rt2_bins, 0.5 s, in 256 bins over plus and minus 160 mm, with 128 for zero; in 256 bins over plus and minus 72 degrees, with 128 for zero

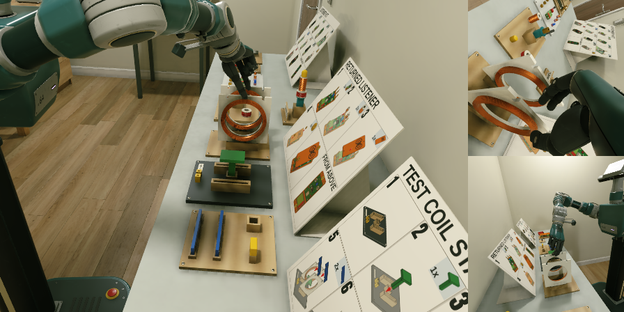R 564 110 189, 43 -6 -90, 12 99 -1, 38, tips 15 20 124, 24 73 126, 6 73 125, -10 40 66, -21 39 60. Base. Camera 460 -763 526, 8 85 -52, 100 -7 4

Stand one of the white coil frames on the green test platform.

0 128 129 116 129 127 128 182 128 133 128 128 123 128 128 124 128 128 128 128 128 128 128 128 128 128
